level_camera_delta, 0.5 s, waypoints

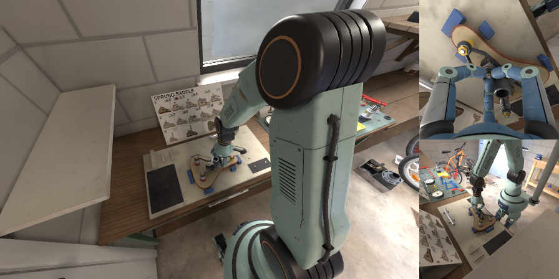R 64 617 372, 1 100 -1, -78 0 -63, 10, tips 0 -13 133, 11 7 133, -11 7 133. Base. Head -22 51. Camera 709, 0 77 63, 100 0 0

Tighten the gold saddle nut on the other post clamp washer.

R500501500500512500490t500503497i495497497m505497496 E500500
